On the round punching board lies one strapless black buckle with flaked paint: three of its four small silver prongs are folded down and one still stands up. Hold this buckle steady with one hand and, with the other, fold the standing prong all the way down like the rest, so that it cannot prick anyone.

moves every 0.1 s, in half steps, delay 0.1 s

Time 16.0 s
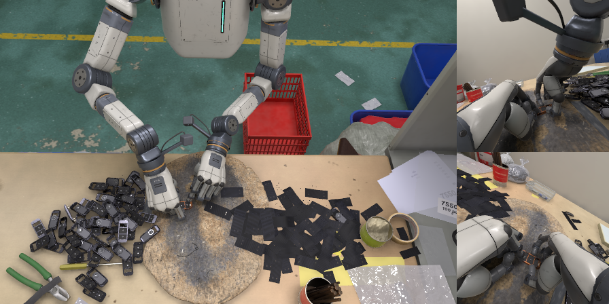C558 R479744356526597505521500402009t514530606i528562609m507545563r490543556l478542551e416705428 L485738356457569442489560579000t521456580i516445627m506456575r490460567l478461560e542727460

Li500502499
Rt505511495 Li501507498
Li502510497
L499500503i501507498
L498498510500494500500e494502510
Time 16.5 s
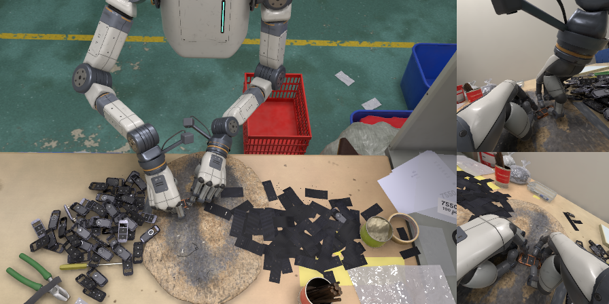C558 R479744356526597505521499402009t512530607i519563609m507545563r490543556l478542551e416705428 L485738355457569442489560579000t521456580i517448625m506456575r490460567l478461560e541727460

L498496514500488500500i500501500e483504520
Rt506511494 L496498520500484500500i500501500e470506529
L495500522502484499500
L497502517500490500500
L499504507e499500507
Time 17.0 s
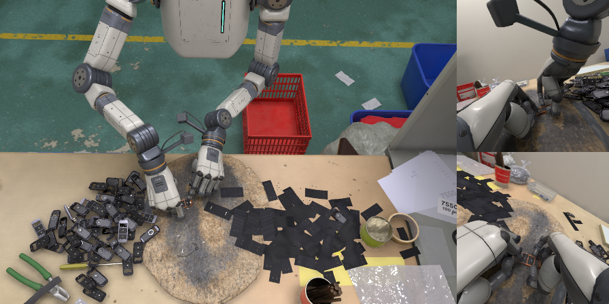C558 R479744356526597505521499402010t514529607i519563609m507545563r490543556l478542551e416705428 L485738360464569438480560578000t521456580i517452625m506456575r490460567l478461560e535728467

L499504503
hold
hold
Rt506512494
L501502497
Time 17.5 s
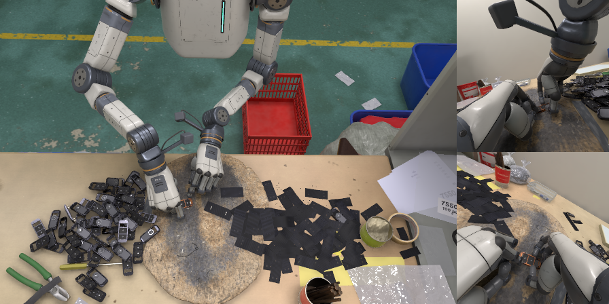C558 R479744356526597505521499402010t514529607i519563609m507545563r490543556l478542551e416705428 L485738361464569437479560577000t521456580i517452624m506456575r490460567l478461560e536728467

L502500490
L504500485e515498477
L503502487e520498477
L503504492e514498484
L502506495e510498488
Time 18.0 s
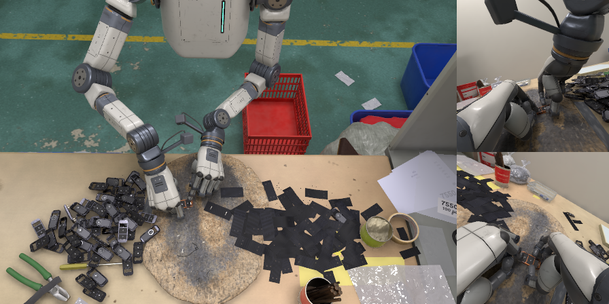C558 R479744356526597505521499402010t517529607i519563608m507545563r490543556l478542551e416705428 L485738358464569437479560577000t521456580i517453624m506456575r490460567l478461560e539728462

L502508495502502499500e510498488
L501510493e510498488
L501510493e510498488
L502512495i499495502e510498488
L501512493e508498489
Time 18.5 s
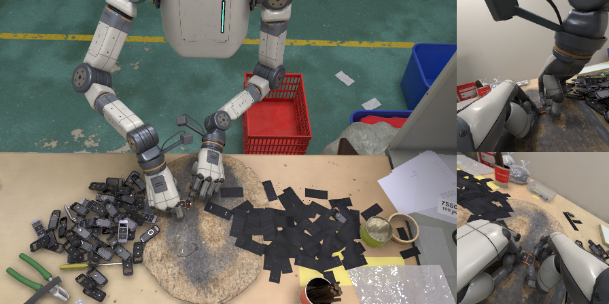C558 R478744356526597505521499402010t518529607i519563608m507545563r490543556l478542551e416705428 L486739358464569437480560577000t521456580i518456623m506456575r490460567l478461560e542727460

Li499494502e503498492
hold
hold
L502512495i499494502
hold
L502510499i499493502e501500497
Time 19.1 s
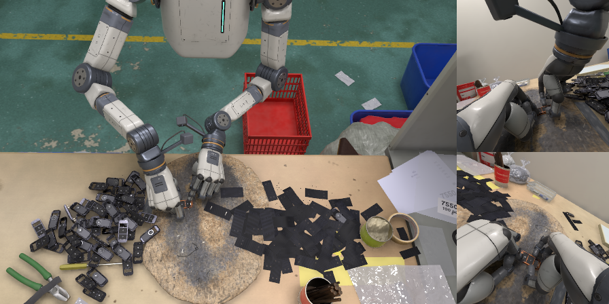C558 R478744356526597505521499402010t518529607i519563608m507545563r490543556l478542551e416705428 L486739357464569437480560577000t521457581i518457623m506456575r490460567l478461560e543727459

L499510503i499492503e507498496
L499506503i498492503e508498494
L498502501i498491503e509498491
Li498491503e504498491
L500500496i499492502
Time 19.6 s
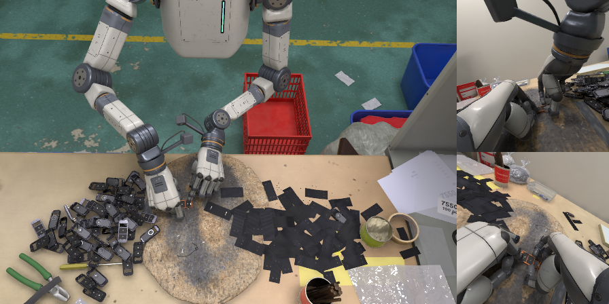C558 R478744356526597505521499402011t518529607i519563608m507545563r490543556l478542551e416705428 L485739358464569438480560578000t521456580i517452624m506456575r490460567l478461560e545727457

L501502493
L501502493i498490503
Li498488503
hold
Li498489503
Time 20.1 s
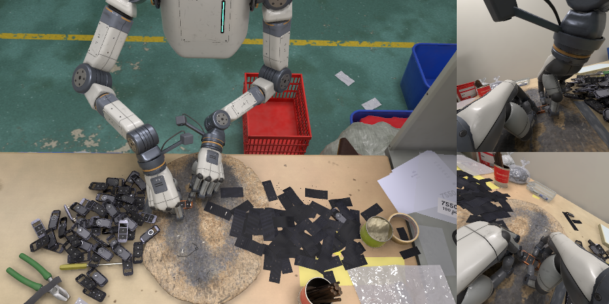C558 R478744355526597505521499402011t519529607i518563608m507545563r490543556l478542551e416705428 L485739358464570438480560578000t521456580i517451624m506456575r490460567l478461560e545726457

Li499493502
Li499494502
L501500497
L501502502i499495502
L500502504i499496501
L499500503i500498500
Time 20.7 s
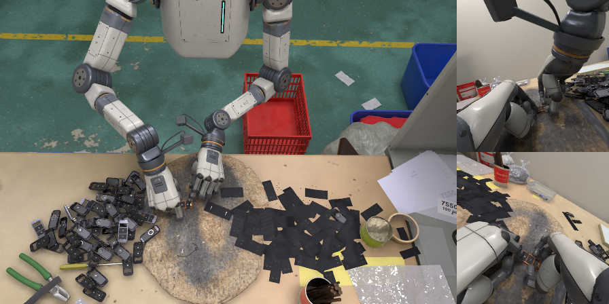C558 R478744355526597505521499402011t519529607i518563608m507545563r490543556l478542551e416705428 L485739358464570438480560578000t521456580i517450625m506456575r490460567l478461560e545727458

L499498503i500500499
Li500502500
L498498501i500503500
hold
hold
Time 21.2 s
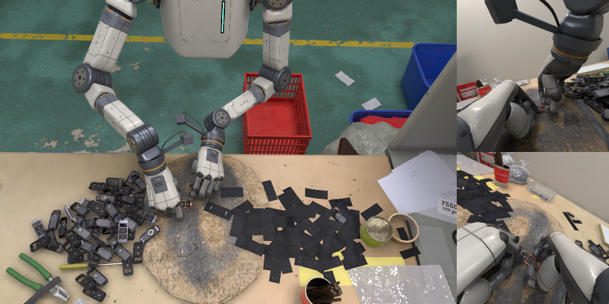C558 R479744356526597505521499402011t519529607i518563608m507545563r490543556l478542551e416705428 L485739359464570438480560578000t521456580i517450625m506456575r490460567l478461560e545727458

hold
L503498496
L504496494
L504498494
L502502495
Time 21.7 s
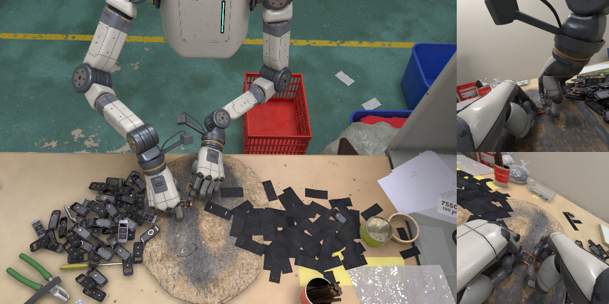C558 R479744356526597505521499402011t519529607i518563608m507545563r490543556l478542551e416705428 L486738358464569438480560578000t521456580i517452624m506456575r490460567l478461560e545726457

L502502495
Rt500513493 L500500496i500499500
L500502496i500499500
Li500498501
L501502497i499496502
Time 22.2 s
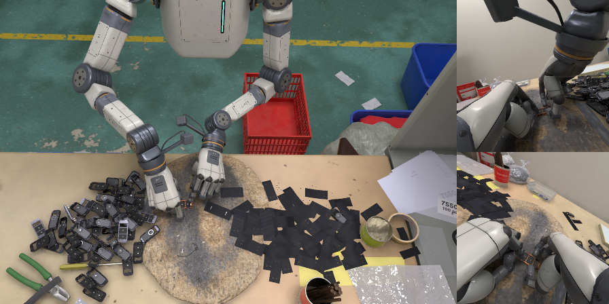C558 R479744356526597505521499402011t518529607i518563608m507545563r490543556l478542551e416705428 L486738357464569437480560578000t521456580i518454624m506456575r490460567l478461560e545726456

Li499497501
Li499498501
hold
hold
L499502498i500498501
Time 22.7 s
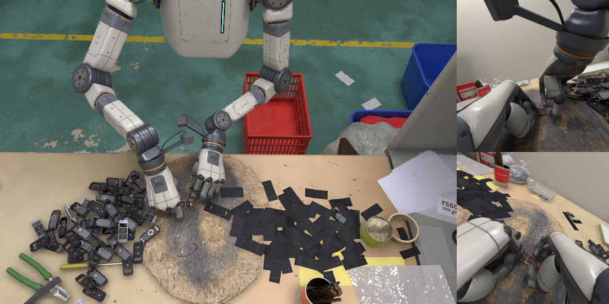C558 R479744356526597505521499402011t518529607i518563608m507545563r490543556l478542551e416705428 L486738357464569438480560578000t521456580i518454624m506456575r490460567l478461560e545726456

hold
L501502497
Li499497501
L501504497
L501504497i499496501
hold
Li499496501
hold
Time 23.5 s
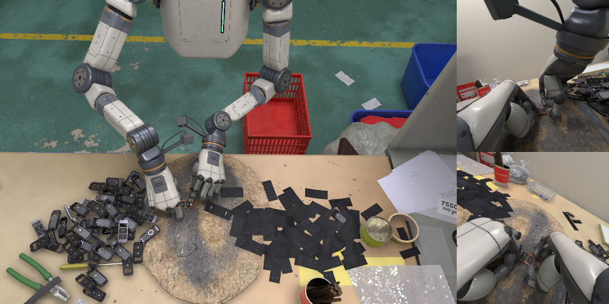C558 R479744356526597505521499402011t518529607i518563608m507545563r490543556l478542551e416705428 L486738356464569438480560578000t521456580i518454624m506456575r490460567l478461560e545726456

Li499495502
hold
Li499494502
L501504497
hold
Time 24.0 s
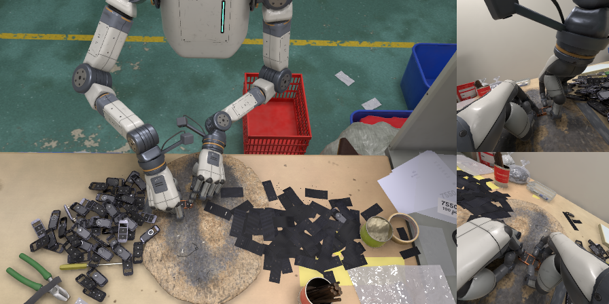C558 R479744356526597505521499402011t518529607i518563608m507545563r490543556l478542551e416705428 L486739356464569438480560578000t521456580i517449626m506456575r490460567l478461560e545726456

L499500498i500499500
L499500498i500501500
Li500502500
Li500502499
hold
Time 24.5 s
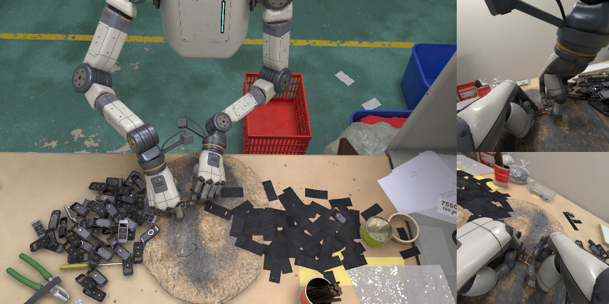C558 R479744356526597505521499402011t518529607i518563608m507545563r490543556l478542551e416705428 L486739356464569437480560578000t521456580i517449625m506456575r490460567l478461560e545726456

Li500503499
Li500501500
hold
L500502500i500501500
L499496498i500503499
L500492500
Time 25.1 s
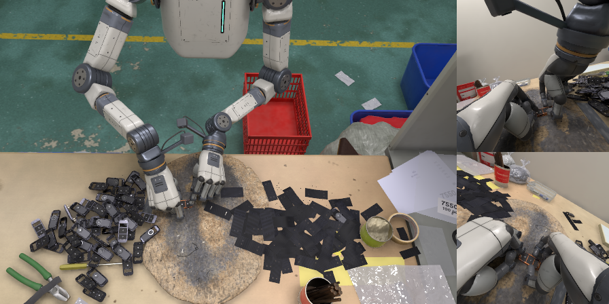C558 R479744356526597505521499402011t518529607i518563608m507545563r490543556l478542551e416705428 L486739356464569438480560578000t521456580i517450625m506456575r490460567l478461560e545726456

L504492503i500502499
L510492502
L514494502i500499500
L514498502i500498501
Li500498501
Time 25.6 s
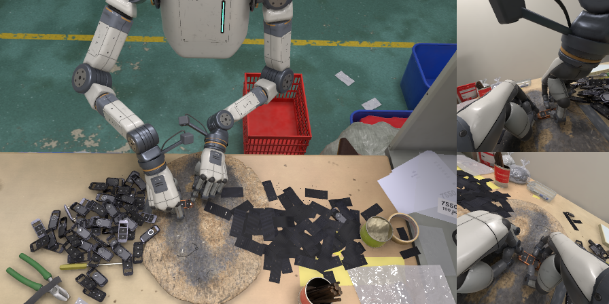C558 R479744356526597505521499402011t518529607i518563608m507545563r490543556l478542551e416705428 L488737356464570438480560578000t521457580i518455623m506456575r490460567l478461560e548726456

hold
Li499498501
hold
L496500500
L487500502498498501500
L486502503
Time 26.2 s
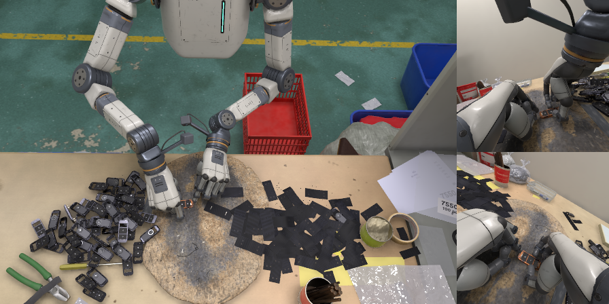C558 R479744356526597505521499402011t518529607i518563608m507545563r490543556l478542551e416705428 L488737356464569437480560577000t521456580i517453624m506456575r490460567l478461560e546726456

L489506501
L494508501
L496508500
L499508498
L502508499
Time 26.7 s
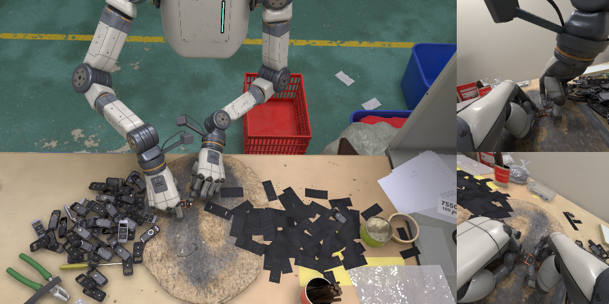C558 R479744356526597505521499402011t518529607i518563608m507545563r490543556l478542551e416705428 L486738357465569437479560577000t521456580i517453624m506456575r490460567l478461560e544727457

L502506499
L502506499
L502506499
L502508499
Li500497501
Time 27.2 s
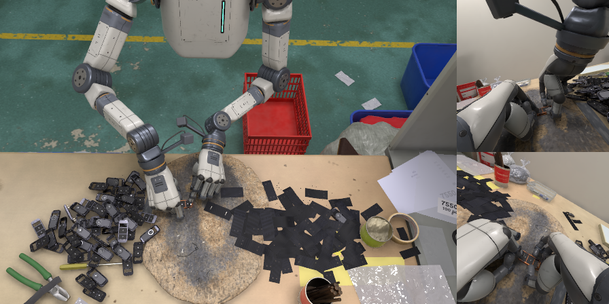C558 R479744356526597505521499402011t518529607i518563608m507545563r490543556l478542551e416705428 L486739357464568437479561577000t521456580i517454624m506456575r490460567l478461560e544727457

hold
hold
L501506497i499496501
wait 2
L500506496
hold
Li499495502
L503508496
Li499494502
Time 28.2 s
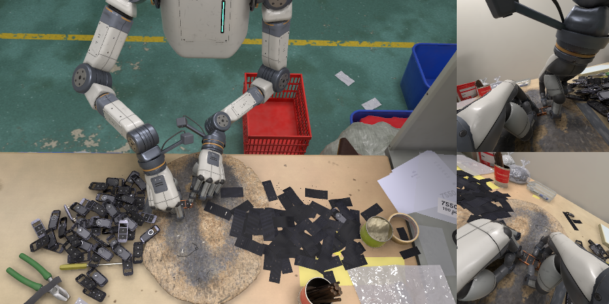C558 R479744356526597505521499402011t518529607i518563608m507545563r490543556l478542551e416705428 L486739357464568437479561577000t521456580i517453624m506456575r490460567l478461560e544727457

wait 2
Rt499513492i502485493
L503510496
hold
L503512496
Li498495502
hold
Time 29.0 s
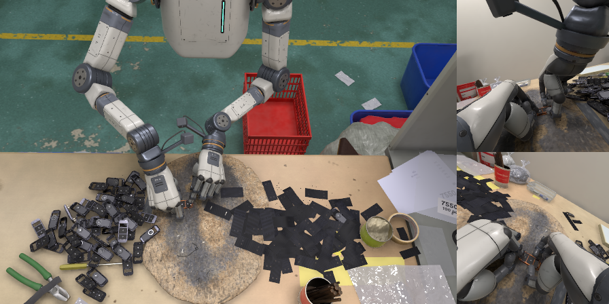C558 R479744356526597505521499402011t518529607i518563608m507545563r490543556l478542551e416705428 L486739357464568436479561577000t521456580i517453624m506456575r490460567l478461560e544727457

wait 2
L502506495i498494502
L502500495e506496490
L501494497
L502490499
L503488501i500502499
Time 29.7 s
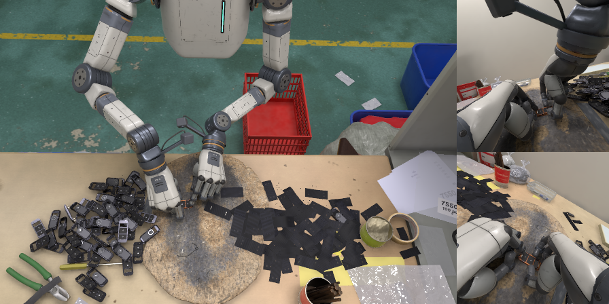C558 R479744356526597505521499402011t518529607i518563608m507545563r490543556l478542551e416705428 L486738356465569437479560577000t521456580i516447626m506456575r490460567l478461560e545726456

L507492501i501505499
L513494503
L515496504i501504499
Li500502500
hold
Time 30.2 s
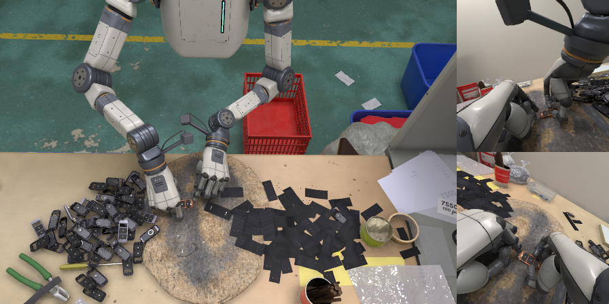C558 R479744356526597505521499402011t517529607i518563608m507545563r490543556l478542551e416705428 L489736357465569437479560577000t521456580i517452625m506456575r490460567l478461560e548726457

hold
L492502497
L485506496501502497500
L486508498
L490508498500500500500
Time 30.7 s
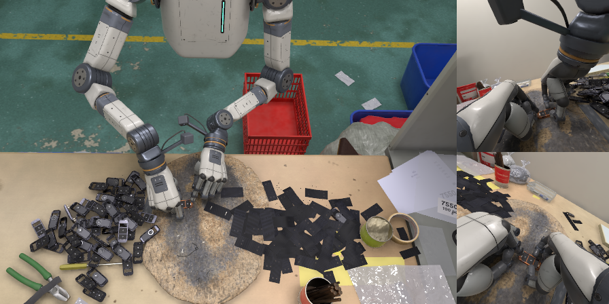C558 R479744356526597505521499402011t517529607i518563608m507545563r490543556l478542551e416705428 L487737356465569437481560577000t521456580i517454624m506456575r490460567l478461560e546726456

L496510500
L500510500
L501510497
L503512496i500498501
L503512496
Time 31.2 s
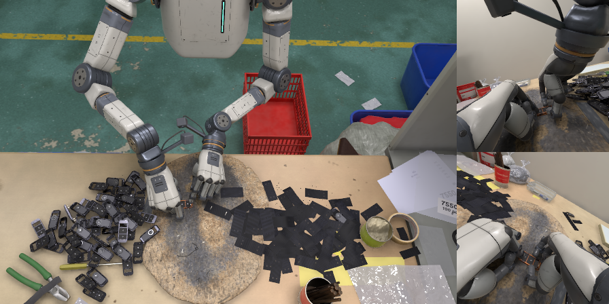C558 R479744356526597505521499402011t518529607i518563608m507545563r490543556l478542551e416705428 L486739356464569437480561577000t521456580i518454624m506456575r490460567l478461560e545726456

L504516498
L503518496i499497501
Li499497501
Li499496501
hold
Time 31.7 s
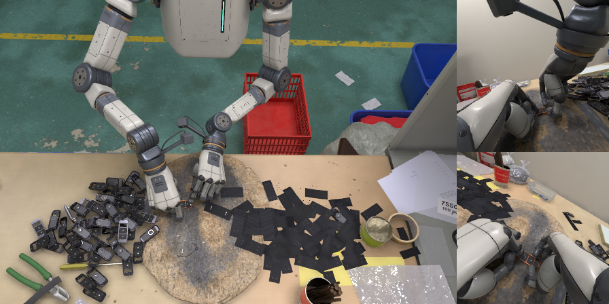C558 R479744356526597504521499402011t518529607i518563608m507545563r490543556l478542551e416705428 L486739356464568436480561577000t521456580i518454624m506456575r490460567l478461560e545726457

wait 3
Li499495502
hold
L504516494i499494502
Li498494502
hold
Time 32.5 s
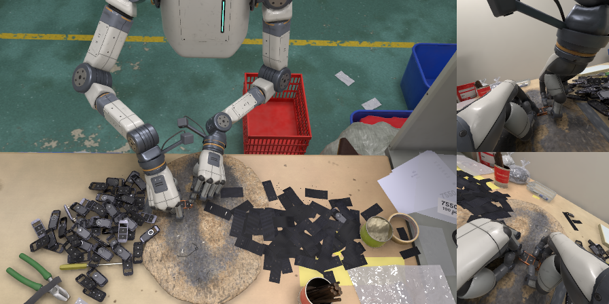C558 R479744356526597504521499402011t518529607i518563608m507545563r490543556l478542551e416705428 L486739356464568436480561577000t521456580i517454624m506456575r490460567l478461560e545726457

Li498493502
hold
Li498492502
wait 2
L503516492
Li498491503
L501516493
Li498490503
Li498491502
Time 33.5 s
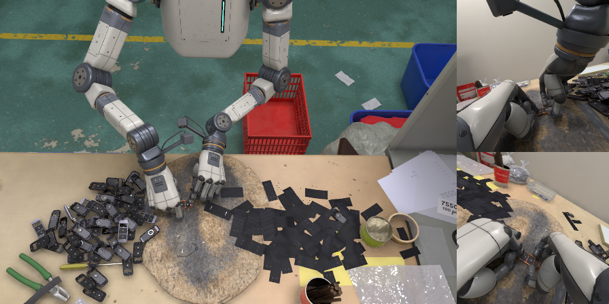C558 R479744356526597504521499402010t518529607i518563609m507545563r490543556l478542551e416705428 L486739356464568436480561577000t521456580i517454624m506456575r490460567l478461560e545726457

L503518492i498492502
hold
Li498493502
Li499498501
hold
L501506497i499500500
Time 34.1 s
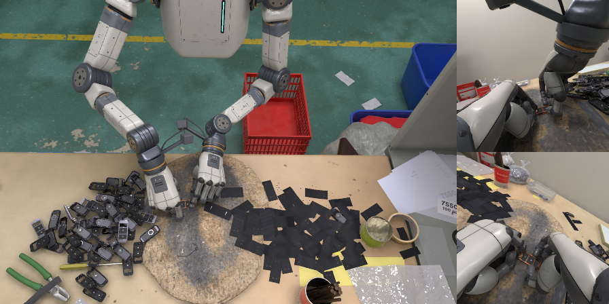C558 R479744356526597505521499402011t518529607i518563609m507545563r490543556l478542551e416705428 L486740355464569437480561577000t521456580i516443627m506456575r490460567l478461560e544726456

L501500497i500502500
L501490497
L501482497i500503499
L502480499i501506498
L512482505i501505499
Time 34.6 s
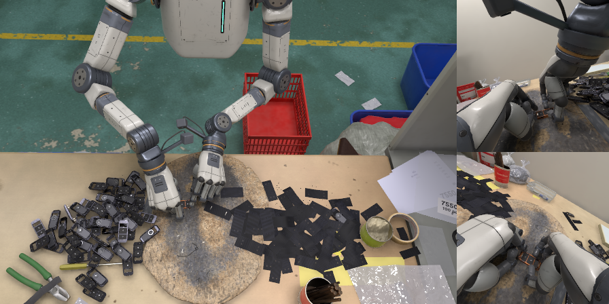C558 R479744356526597505521499402011t517529607i518563609m507545563r490543556l478542551e416705428 L487737355465569437480560577000t521456580i517450625m506456575r490460567l478461560e545726455

L518484509
L514492506
hold
Rt498513492
hold
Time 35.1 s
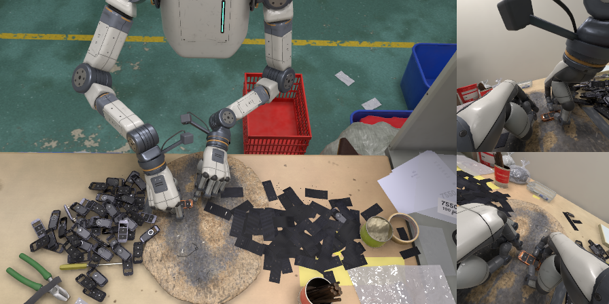C558 R479744356526597505521499402010t517529607i518563609m507545563r490543556l478542551e416705428 L489735356465569437480560577000t521456580i517452625m506456575r490460567l478461560e548726456

Rt499510494i502488495 L500498500
Rt500503498i501496498 L501490502
Rt500499500i500501500 L503478505498500501500e511498495
Rt500496500i500503500 L506468517e519498502
Rt499494500i499505500 L510464529498500501500e520500513
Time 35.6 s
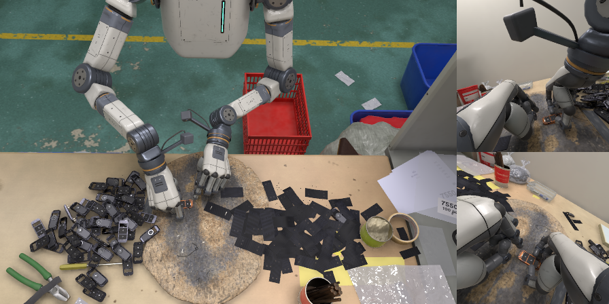C558 R479744356526597505521499402011t517529607i518564608m507545563r490543556l478542551e416705428 L490731357465569436480561577000t521456580i517452625m506456575r490460567l478461560e549725456

Rt498489500i498514499m500499505r500498504l501498503 L512468537496500502500e521500523
Rt498489501i498512499m500498507r500499503l500499503 L513472540496500500500
R500492500t498490500i499507499m500499508r500498507l501498505 L514476542496500500500
R498482501499500498500i500501500m499500506r500500504l500499503 L515480544
R495464507493500495500t500500499i500499500m499500505r500499503 L518482545496500502500
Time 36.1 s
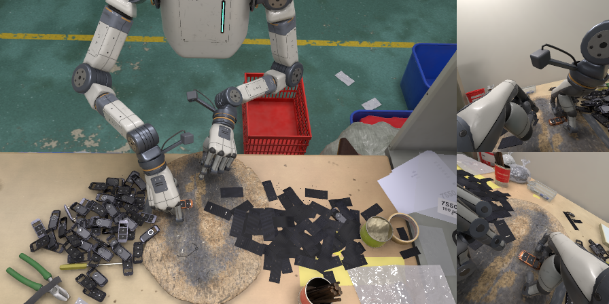C558 R479744356526597505521500402031t515515607i516577607m507544570r490541561l478540555e416705428 L493723368464566434480563575000t521456580i517452625m506456575r490460567l478461560e555725462

R488448517487500488500t501502499r500500502l500500502 L517484543
R478440536483500484500t501503499r500500502 L512488534498500501500
R468440552481500480500r500500502 L509494522498500501500
R462448563481500480500r500500502l501500502 L504498512
R461458566481498480500
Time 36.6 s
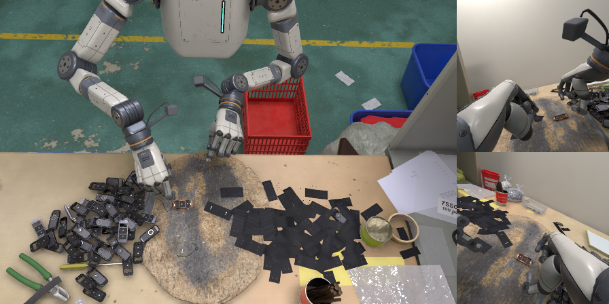C558 R472728366540591490519481404028t516517606i516576607m506543574r490541565l478539558e400703442 L497720377463564433479565573000t521456580i517452625m506456575r490460567l478461560e559725471

R466470557483498484500r500499501
R477480543490500489500
R488490521495500494500
R496498506
hold
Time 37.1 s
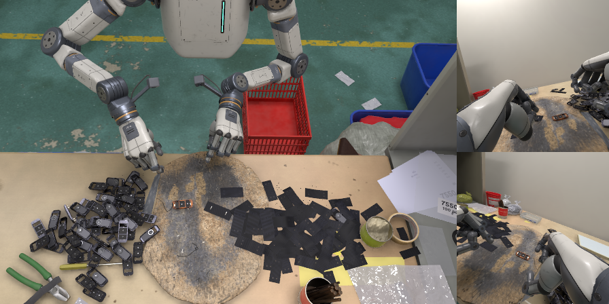C558 R467722375548586481517470406028t516517606i516576607m506543574r490540566l479539559e391699455 L497720377463564433479565573000t521456580i517452625m506456575r490460567l478461560e559725471

hold
hold
hold
hold
hold
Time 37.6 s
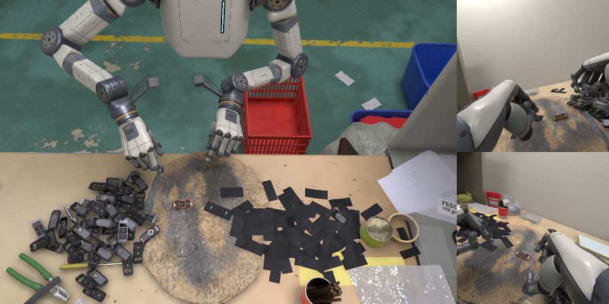C558 R467722375548586482517470406028t516517606i516576607m506543574r490540566l479539559e391699455 L497720377463564433479565573000t521456580i517452625m506456575r490460567l478461560e559725471

hold
hold
hold
hold
hold
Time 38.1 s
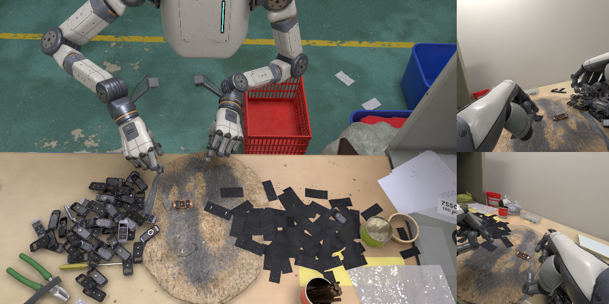C558 R467722375548586482517470406028t516517606i516576607m506543574r490540566l479539559e391699455 L497720377463564433479565573000t521456580i517452625m506456575r490460567l478461560e559725471

done
